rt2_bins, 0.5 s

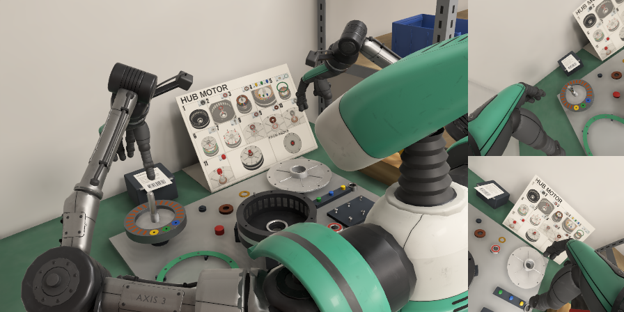R 552 -262 274, 0 0 -100, 100 0 0, 79, tips 15 -1 124, 24 91 126, 6 95 125, -10 40 66, -22 39 59. L 535 221 313, 0 0 -100, -100 0 0, 96, tips 15 12 123, 21 -106 124, 4 -106 125, -13 -107 122, -28 -104 102. Base. Camera -276 483 742, 76 -45 -46, -55 -83 -9

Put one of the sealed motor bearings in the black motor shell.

0 169 185 62 128 128 148 119 128 136 128 128 121 128 128 118 128 128 128 128 128 128 128 128 128 128 128 128 128 0 128 128 128 128 128 128 128 128 128 128 128 128 128 128 128 128 128 128
